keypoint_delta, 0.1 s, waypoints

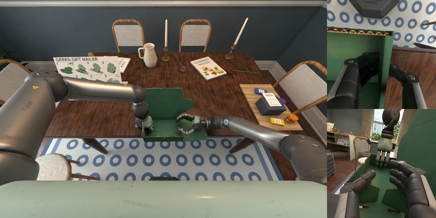R 90 648 340, -100 0 -5, -5 -26 96, 31, tips 0 -23 144, 23 26 146, 0 26 146, -23 26 146. L -111 711 340, -1 100 0, -100 -1 -1, 9, tips 0 14 142, 23 -13 145, 0 -13 145, -23 -12 145. Base. Head 0 55. Camera 1497, 0 82 57, 100 0 0

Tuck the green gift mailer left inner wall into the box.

R502508498500501496500498505t500496500i500501500m500501500r500501500 L504499499510501502491500502t500487494i500504499m500503499r500503499 B500501500 E500500
